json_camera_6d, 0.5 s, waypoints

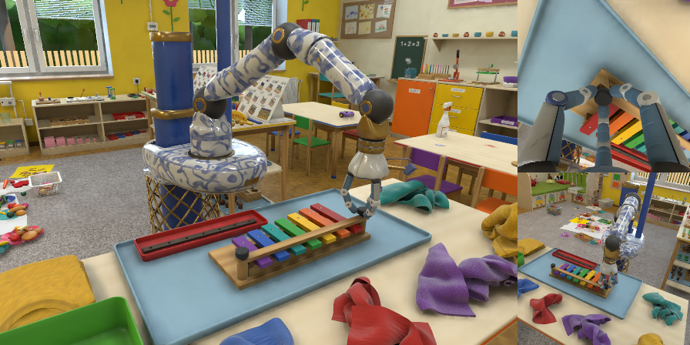R 257 90 879, -1 94 34, -76 21 -61, 23, tips 0 -20 146, 16 9 146, -18 10 147. Base. Camera 466, 1 -94 -34
{"arm": {"position": [0.257, 0.090, 0.879], "rotation": [0.646, 0.266, -0.716, -0.764, 0.213, -0.610], "gripper": 0.023, "thumb": [0.000, -0.020, 0.146], "index": [0.016, 0.009, 0.146], "middle": [-0.018, 0.010, 0.147]}, "base": [0.000, 0.000, 0.000]}

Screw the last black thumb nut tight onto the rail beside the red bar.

{"arm": {"position": [0.257, 0.090, 0.879], "rotation": [-0.350, 0.314, -0.883, -0.937, -0.133, 0.324], "gripper": 0.009, "thumb": [0.000, -0.013, 0.144], "index": [0.010, 0.006, 0.143], "middle": [-0.011, 0.003, 0.144]}, "base": [0.000, -0.001, 0.000]}
